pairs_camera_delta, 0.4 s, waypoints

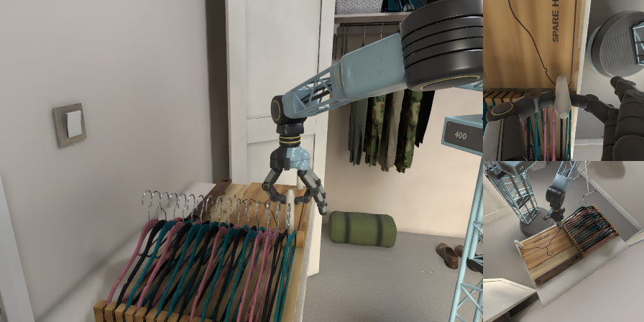R 146 124 1022, 5 96 27, 96 3 -28, 20, tips 0 -24 157, 30 94 176, 0 19 159, -30 95 176. Base. Camera 541, -1 -96 -30

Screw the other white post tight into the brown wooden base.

position x=+1 y=+0 z=-1 rotation rx=+0.2 ry=+26.3 rz=+8.2 grip=-15 thumb thumb_x=+0 thumb_y=+14 thumb_z=-6 index index_x=+0 index_y=+0 index_z=+0 middle middle_x=+0 middle_y=-18 middle_z=-10 ring ring_x=+0 ring_y=+0 ring_z=+0 | base forward=+0 left=+0 turn_left=+0.0
